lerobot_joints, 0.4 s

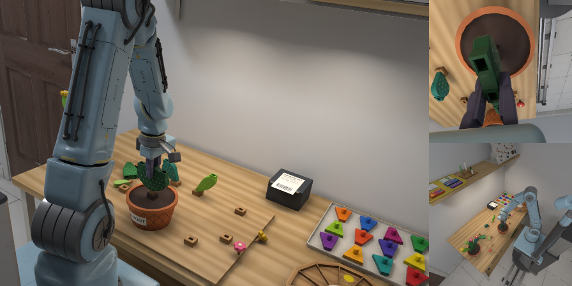R joints -13 16 4 134 -11 36 -80, 386 100 931, -1 0 -100, -100 0 1, 17. Torso joints 491. Camera -291 -461 1439, 79 44 -42, 52 -85 10
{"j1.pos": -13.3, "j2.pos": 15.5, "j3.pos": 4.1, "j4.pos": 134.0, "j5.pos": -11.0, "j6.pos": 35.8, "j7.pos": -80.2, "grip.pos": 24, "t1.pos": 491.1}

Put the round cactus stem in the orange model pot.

{"j1.pos": -15.6, "j2.pos": 17.1, "j3.pos": 1.6, "j4.pos": 134.6, "j5.pos": -9.1, "j6.pos": 33.3, "j7.pos": -80.6, "grip.pos": 0, "t1.pos": 491.3}
